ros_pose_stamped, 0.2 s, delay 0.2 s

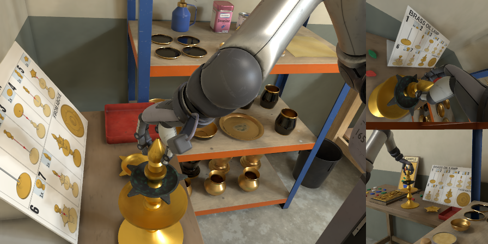R 533 39 247, 0 0 -100, 72 -70 0, 25, tips 13 20 104, 20 57 106, 4 58 105, -8 34 50. Base. Camera 549 392 578, -12 -79 -60, -99 7 10
pose: {position: {x: 0.5330, y: 0.0391, z: 0.2471}, orientation: {x: 0.921, y: 0.390, z: 0.000, w: 0.002}}
gripper: {position: 0.0248}
thumb: {thumb_x: 0.0132, thumb_y: 0.0198, thumb_z: 0.1045}
index: {index_x: 0.0204, index_y: 0.0567, index_z: 0.1056}
middle: {middle_x: 0.0044, middle_y: 0.0577, middle_z: 0.1053}
ring: {ring_x: -0.0084, ring_y: 0.0337, ring_z: 0.0504}
base: {forward: 0.0000, left: 0.0000, turn_left: 0.000}

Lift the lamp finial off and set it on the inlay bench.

pose: {position: {x: 0.5315, y: 0.0393, z: 0.2470}, orientation: {x: 0.611, y: 0.792, z: -0.001, w: 0.001}}
gripper: {position: 0.0102}
thumb: {thumb_x: 0.0138, thumb_y: 0.0339, thumb_z: 0.1013}
index: {index_x: 0.0191, index_y: 0.0480, index_z: 0.1034}
middle: {middle_x: 0.0044, middle_y: 0.0488, middle_z: 0.1024}
ring: {ring_x: -0.0084, ring_y: 0.0342, ring_z: 0.0484}
base: {forward: 0.0001, left: -0.0001, turn_left: 0.000}
